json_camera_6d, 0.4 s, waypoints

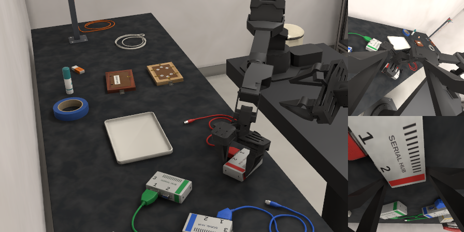R 159 135 1208, -13 92 36, 76 33 -56, 66. L 251 -49 1004, -74 3 67, 43 -74 52, 66. Camera 773, -4 -85 -52
{"right": {"position": [0.159, 0.135, 1.208], "rotation": [0.639, -0.201, 0.743, 0.759, 0.326, -0.564], "gripper": 0.066}, "left": {"position": [0.251, -0.049, 1.004], "rotation": [-0.512, -0.672, -0.535, 0.432, -0.740, 0.516], "gripper": 0.066}}

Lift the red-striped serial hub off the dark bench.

{"right": {"position": [0.159, 0.136, 1.209], "rotation": [0.640, -0.203, 0.741, 0.758, 0.327, -0.565], "gripper": 0.055}, "left": {"position": [0.251, -0.048, 1.003], "rotation": [-0.513, -0.673, -0.533, 0.429, -0.739, 0.520], "gripper": 0.050}}
